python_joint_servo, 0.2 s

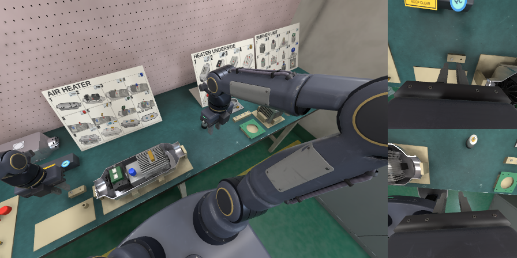R joints 12 -7 10 120 -21 67 -4, 311 -279 193, 0 0 -100, 16 -99 0, 30. L joints 32 22 23 108 -36 53 13, 415 316 79, 0 -1 -100, 1 -100 1, 19. Torso joints 517. Base. Head -29 53. Camera 37 -35 672, 52 -29 -80, -49 -87 0
right.servo_j([0.206, -0.114, 0.170, 2.087, -0.360, 1.174, -0.062])
right.gripper.move(0.030)
left.servo_j([0.554, 0.386, 0.410, 1.892, -0.628, 0.926, 0.223])
left.gripper.move(0.019)
torso.move(0.517)
base.move(0.000, 0.000, 0.000)
head.move(-0.507, 0.930)

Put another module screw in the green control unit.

right.servo_j([0.206, -0.115, 0.170, 2.088, -0.360, 1.174, -0.061])
left.servo_j([0.555, 0.398, 0.398, 1.900, -0.645, 0.902, 0.231])
